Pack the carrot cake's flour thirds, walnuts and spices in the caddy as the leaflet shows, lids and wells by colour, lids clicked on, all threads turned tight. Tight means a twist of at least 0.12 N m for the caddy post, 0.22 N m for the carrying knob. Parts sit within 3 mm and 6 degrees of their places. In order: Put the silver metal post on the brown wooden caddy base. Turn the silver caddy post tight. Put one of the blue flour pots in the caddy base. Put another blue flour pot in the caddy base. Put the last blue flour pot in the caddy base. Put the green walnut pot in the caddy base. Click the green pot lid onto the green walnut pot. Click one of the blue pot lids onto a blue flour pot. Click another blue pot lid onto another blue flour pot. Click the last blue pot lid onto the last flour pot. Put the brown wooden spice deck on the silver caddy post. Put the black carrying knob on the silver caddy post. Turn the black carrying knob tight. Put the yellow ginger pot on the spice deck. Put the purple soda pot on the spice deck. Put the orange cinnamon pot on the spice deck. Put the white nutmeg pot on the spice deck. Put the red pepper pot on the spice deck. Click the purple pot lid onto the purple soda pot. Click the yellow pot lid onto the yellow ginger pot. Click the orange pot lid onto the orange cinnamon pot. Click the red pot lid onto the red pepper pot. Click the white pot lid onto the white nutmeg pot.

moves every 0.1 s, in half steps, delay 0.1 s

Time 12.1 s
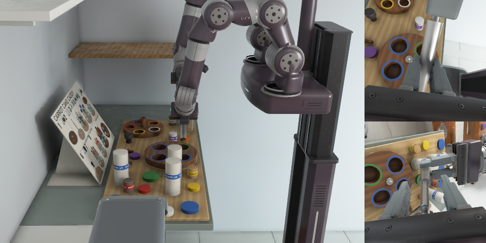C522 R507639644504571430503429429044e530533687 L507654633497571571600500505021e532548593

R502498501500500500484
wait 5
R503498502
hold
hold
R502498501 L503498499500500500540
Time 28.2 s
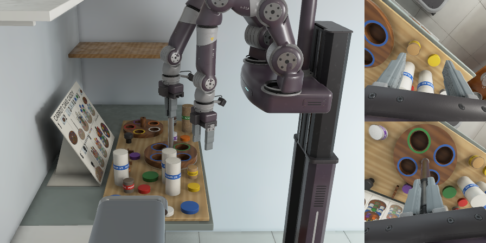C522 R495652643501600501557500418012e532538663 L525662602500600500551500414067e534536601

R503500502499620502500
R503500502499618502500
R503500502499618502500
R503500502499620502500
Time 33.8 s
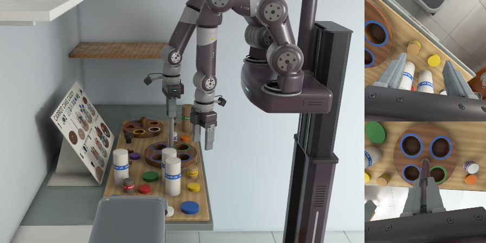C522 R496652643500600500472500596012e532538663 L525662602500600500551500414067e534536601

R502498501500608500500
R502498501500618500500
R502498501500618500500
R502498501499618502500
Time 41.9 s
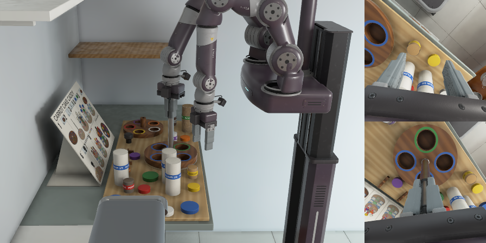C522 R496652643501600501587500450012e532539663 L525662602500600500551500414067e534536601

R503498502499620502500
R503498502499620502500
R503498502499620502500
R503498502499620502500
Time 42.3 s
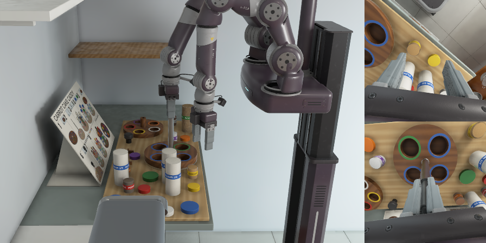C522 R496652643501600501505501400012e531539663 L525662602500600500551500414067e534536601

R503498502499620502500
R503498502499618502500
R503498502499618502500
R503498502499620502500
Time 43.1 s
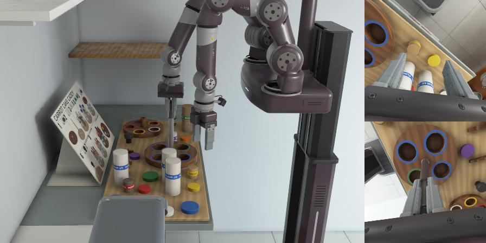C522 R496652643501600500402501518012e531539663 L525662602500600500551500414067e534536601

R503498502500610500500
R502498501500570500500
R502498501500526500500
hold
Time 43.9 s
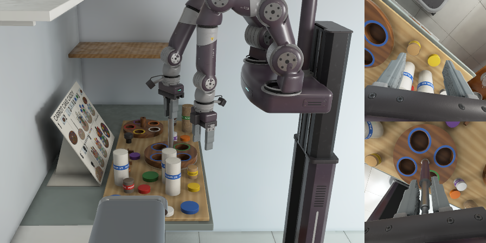C522 R496652643500600500432500574024e531539663 L525662602500600500551500414067e534536601

R503498502500454500500
R503498499500414500500
R503498499499396502500
R502500501499394502500
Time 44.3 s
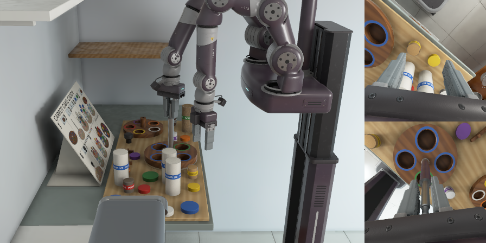C522 R496652643500600500408500538024e531539663 L525662602500600500551500414067e534536601

R502498501502394501500
R502498501502392501500
R502498501500392500500
R502498501500394500500
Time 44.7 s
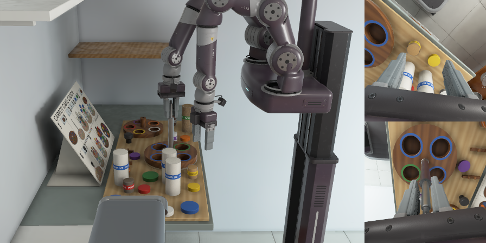C522 R496653643500600500408500460024e532539663 L525662602500600500551500414067e534536601

R502498501500394500500
R502498501502392501500
R502498501502392501500
R503498502500392500500
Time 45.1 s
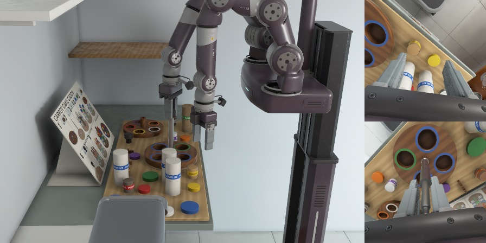C522 R496652643500600500465500406024e532539663 L525662602500600500551500414067e534536601

R503500502500394500500
R502500501500394500500
R502498501502392501500
R502498501502400501500
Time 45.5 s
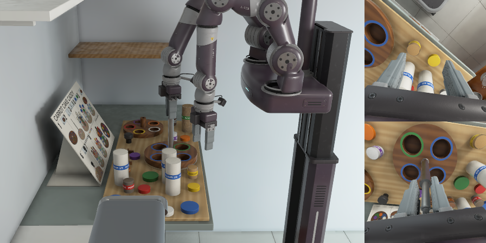C522 R496653643500600500543500410024e531539663 L525662602500600500551500414067e534536601

R503498499500438500500
R503498499500478500500
R502498501
hold
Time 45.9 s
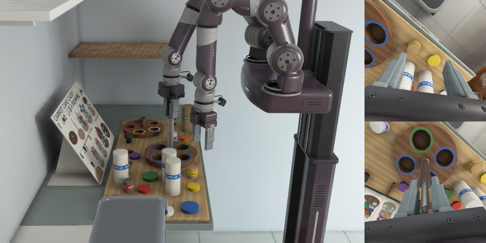C522 R496653643500600500574500433024e531539663 L525662602500600500551500414067e534536601

R502498501500502500476
hold
R502498501500500500500
hold
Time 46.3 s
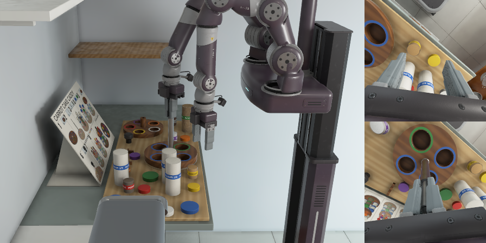C522 R496652643500600500574500432012e531539663 L525662602500600500551500414067e534536601

R502498501500508500500
R502498501500550500500
R502498501500594500500
R502498501500614500500
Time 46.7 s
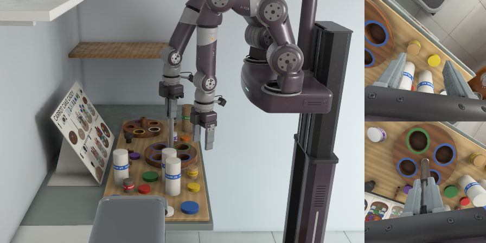C522 R496652643500600500554500416012e531539663 L525662602500600500551500414067e534536601

R502498501500618500500
R502500501500620500500
R502500501498620499500
R503500502497620501500
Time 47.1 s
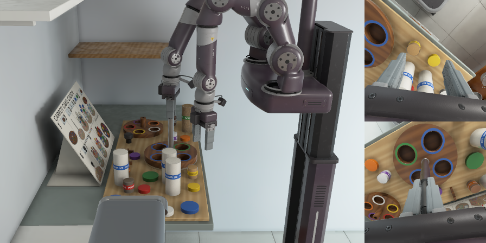C522 R496653643500600501480501402012e531539663 L525662602500600500551500414067e534536601

R502500501497616501500
R502500501497600501500
R503500502497586501500
R503500502499578502500
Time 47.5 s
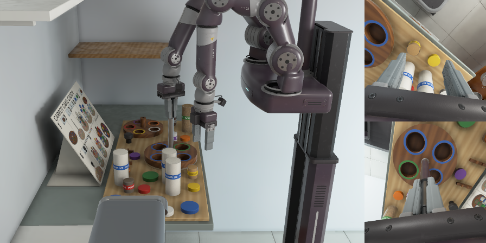C522 R496653643500600501411501455012e531539663 L525662602500600500551500414067e534536601

R503500502499576502500
R502500501499576502500
R503500502499572502500
R503500502499552502500
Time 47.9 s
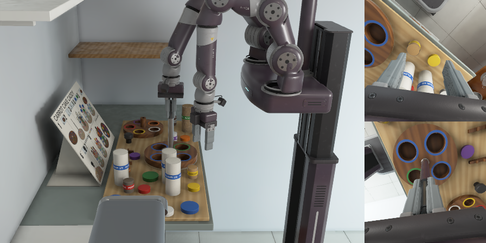C522 R496653643501600501401500510011e531539663 L525662602500600500551500414067e534536601

R502500501499528502500
hold
hold
R502500501499500502540
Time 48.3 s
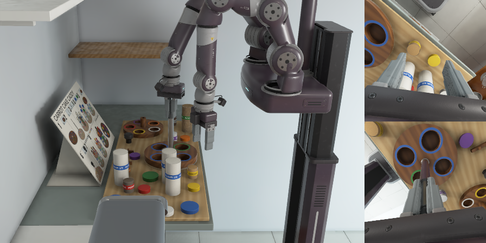C522 R496653643500600501404500528012e531539663 L525662602500600500551500414067e534536601

R502500501499500502540
R502500501499500502540
R502498501500500500516
hold
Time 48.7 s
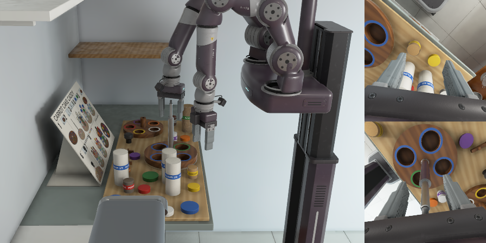C522 R496653643500600500404500528068e531539663 L525662602500600500551500414067e534536601

hold
R503496499 L502498501500502500500
R503480499 L491498503502508501500
R502460501 L475498505503516499500
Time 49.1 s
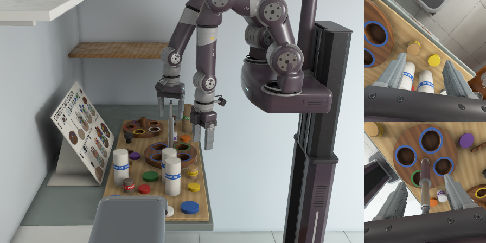C522 R496652643500600500404500528068e531539663 L525662602500600500550500414067e534536601

R503430502 L451496508503530499500
R505414511 L429494512502544501500
R511444544500496500500 L418494515501552503500
R520492581500492500500 L421494514501550503500
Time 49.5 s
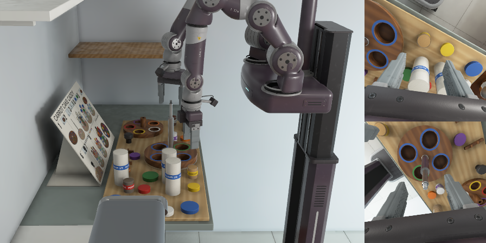C522 R496639643500600500404500528068e537530666 L515662603501600502531502405067e527536601

R526522602501490498500 L440494510498536503500
R528534605501490498500 L465496505494522501500
R528538608503488499500 L484496502496512502500
R528538608502488501500 L496498499499504502500
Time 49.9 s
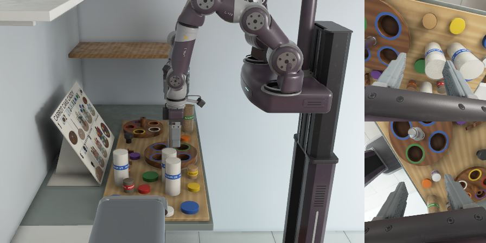C522 R500642663500600499402500522068e538527676 L501661605501600501503501400067e524538603

R530538607502488501500
R530540607503490499500 L502498501
R530540609503490499500
R528538608503488499500
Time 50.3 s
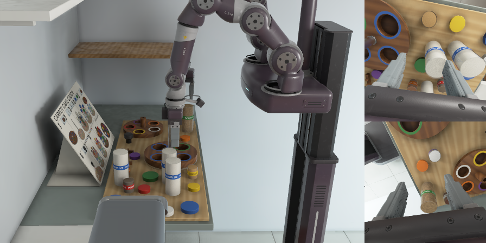C522 R506651688500600499401500512068e535530688 L500661605500600500502500400067e524538603

R528538605503488499500
R527536600503490499500
R521528577503492502500
R515518549
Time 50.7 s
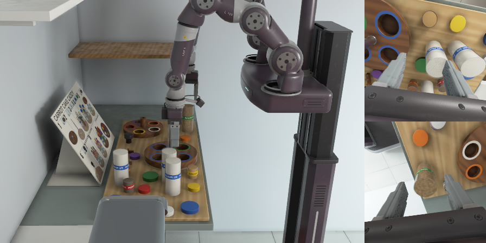C522 R511659709500600499400500505068e533535703 L500661605500600500502500400067e524538603

R510508524503498499500
hold
hold
R503498499
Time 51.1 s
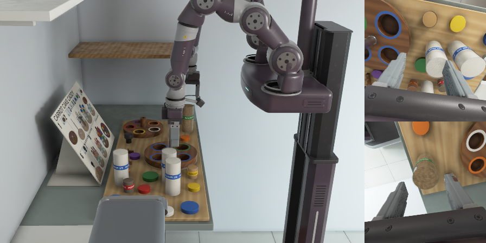C522 R512661714500600500400500503068e532537708 L500661605500600500502500400067e524538603

L501498498500502500500
L498498492500514500500
L494498484500530500500
L488500475500548500500
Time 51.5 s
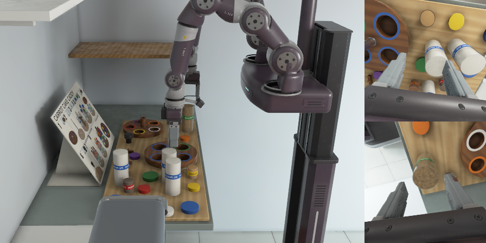C522 R513661714500600500400500503068e532537708 L500661605500600500497500400067e524538602

L483500467499560502500
L486498471499554502500
L490498479500540500500
L495498489500522500500
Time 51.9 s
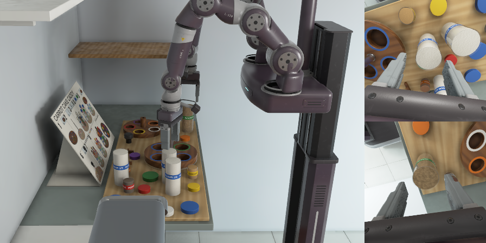C522 R512661714500600500400500503068e532537708 L496661599500600500457500410067e523539598

L501498496
hold
hold
L501514498
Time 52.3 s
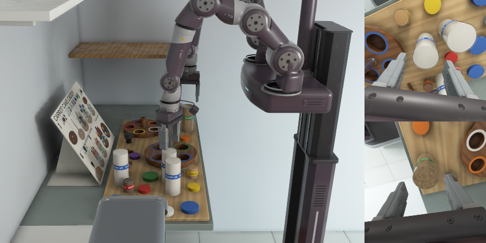C522 R513661714500600500400500503068e532537708 L496661598500600500451500413067e523539597

L501530498499498502500
L501542498
L503546499
L503542499500500500500
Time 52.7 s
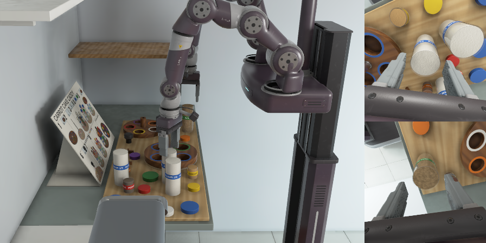C522 R513661714500600500400500503068e532537708 L496667598500600500452500412067e520544597

L503534499
L503518499
hold
L501498498
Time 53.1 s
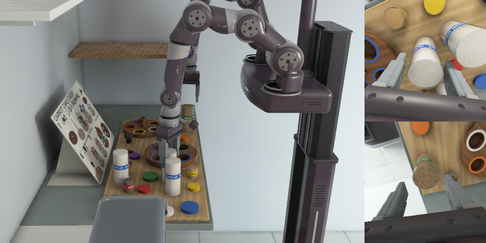C522 R512661714500600500400500503068e532537708 L496674598500600500452500412067e517550597

hold
L501498498500500500460
L503498499500500500460
L503500499500500500460
L503500499500500500490
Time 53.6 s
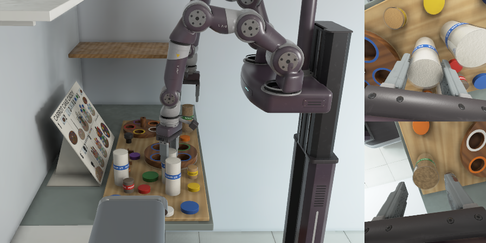C522 R512661714500600500400500503068e532537708 L496674598500600500452500412054e517550597

L500498500500500500490
L493486500500500500490
L483470500
L468446508502498501500
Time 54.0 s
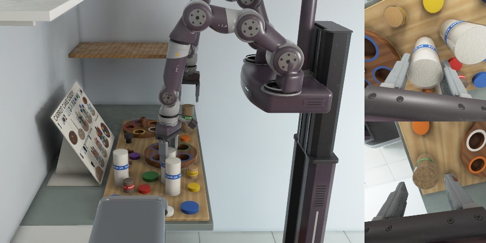C522 R512661714500600500400500503068e532537708 L495673598500600500452500412054e517550597

L455428520
L458432549500494500500
L470446576500490500500
L483464597500488500500
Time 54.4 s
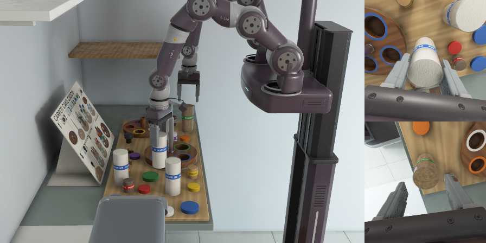C522 R513661714500600500400500503068e532537708 L487661603500600500454500411054e520542601

L495478605500486500500
L500486608502486501500
L502486608503486499500
L502486608503486499500
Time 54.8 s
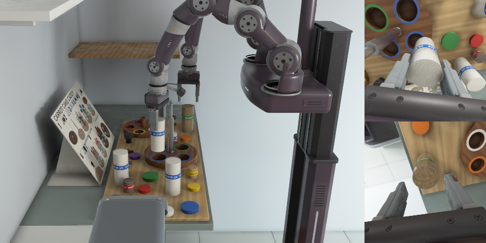C522 R512661714500600500400500503068e532537708 L484656624500600499463499407054e523541614

L501488607502486501500
L501500599502486501500
L502514586502488501500
L503528553
